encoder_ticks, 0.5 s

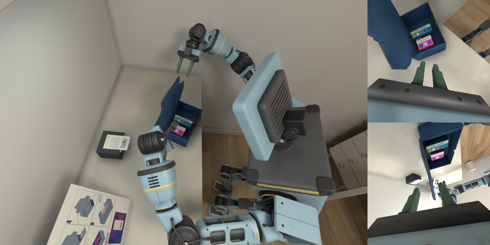R joints 133 50 -74 65 133 -93 -55, 596 -289 268, 6 76 -64, -99 12 6, 47. L joints 120 29 -65 85 -71 87 -74, 552 60 175, -9 -57 -82, -75 58 -32, 20. Torso joints 330. Base. Camera 448 401 863, 7 -55 -83, -95 -29 11
3563,2619,1203,2783,3556,995,1419,47,3415,2377,1309,3011,1243,3041,1209,20,330,0,0,2048

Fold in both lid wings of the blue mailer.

3564,2619,1203,2783,3556,994,1420,47,3378,2368,1333,2863,1287,2903,1352,20,330,0,0,2048
